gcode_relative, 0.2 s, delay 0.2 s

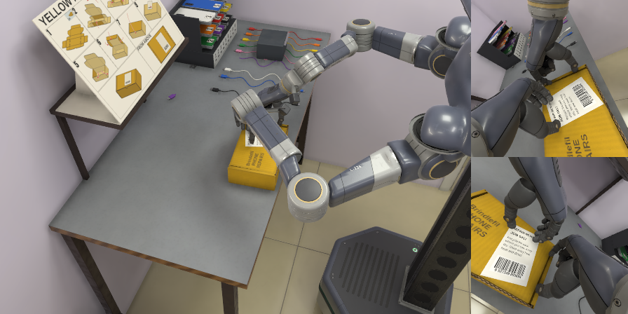R 552 27 85, 0 0 -100, 97 24 0, 43, tips 15 6 124, 15 83 125, 6 43 72, -10 41 64, -21 40 58. L 567 115 96, 0 0 -100, -42 91 0, 41, tips 15 -19 124, 21 -75 125, 4 -75 125, -12 -75 121, -27 -77 109. Base. Camera 184 1000 1005, 31 -62 -73, -90 -43 -2

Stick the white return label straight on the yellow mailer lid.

T1 G91 G1 X0.0 Y0.0 Z0.0 A0.0 B0.0 C0.0 S27.6
T2 G91 G1 X0.0 Y0.0 Z0.0 A0.0 B0.0 C0.0 S41.4
